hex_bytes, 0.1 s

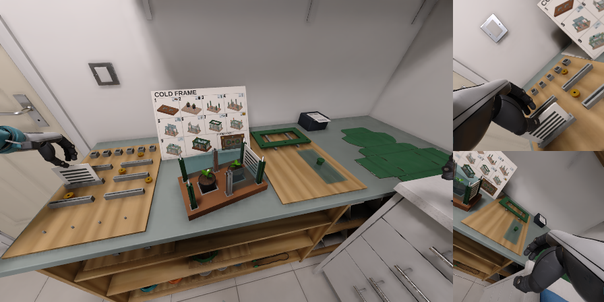R 457 220 181, 0 100 0, 4 0 100, 46, tips 15 16 124, 24 77 125, 6 77 125. L -521 325 374, -2 100 10, 20 10 -98, 16, tips 16 -31 124, 24 -62 125, 6 -62 125. Base. Head 6 37. Camera 1272, 0 61 80, 100 0 0

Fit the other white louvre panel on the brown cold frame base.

80080080080080080085680080080080080080080080080080080D84F800800800E527FA7E1800800819800800823801800800800800800
